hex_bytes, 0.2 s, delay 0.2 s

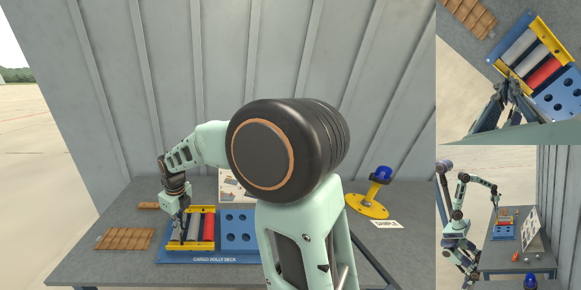R -146 507 377, -4 100 2, 51 0 86, 5. Base. Camera 664, 0 41 91, 100 0 0

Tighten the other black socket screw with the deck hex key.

7FD80380F80780D801FFF800800800
